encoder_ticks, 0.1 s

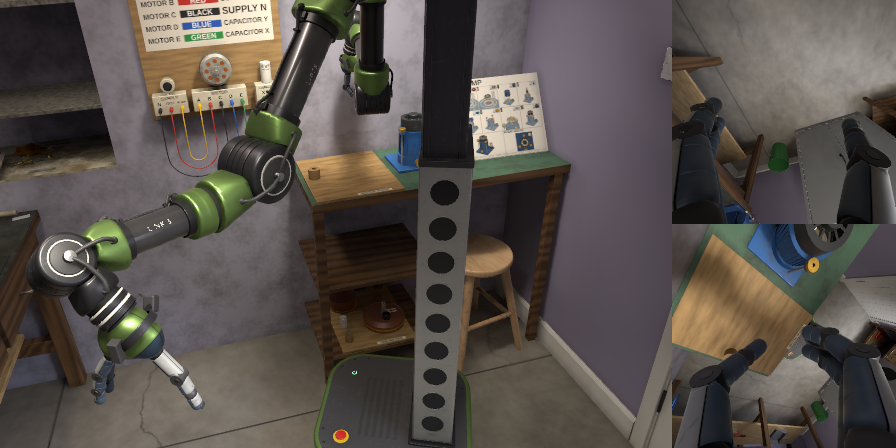R joints 76 3 119 19 -107 134, 168 -574 280, -28 12 -95, -88 36 31, 38, tips 0 -28 145, 12 28 147, -12 27 146. L joints 60 33 62 -37 -112 -69, 298 724 208, 0 0 -100, -100 0 0, 126, tips 0 75 145, 12 -74 147, -12 -74 147. Torso joints 817. Base. Camera -110 1235 806, 19 -85 -49, -98 -19 -5
2916,2078,3403,2261,825,3573,38,0,-28,145,12,28,147,-12,27,146,2733,2420,2750,1626,771,1261,126,0,75,145,12,-74,147,-12,-74,147,817,0,0,2048

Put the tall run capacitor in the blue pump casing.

2912,2076,3406,2261,824,3578,38,0,-28,145,12,27,147,-12,27,146,2734,2420,2750,1626,771,1261,126,0,75,145,12,-74,147,-12,-74,147,817,0,0,2048
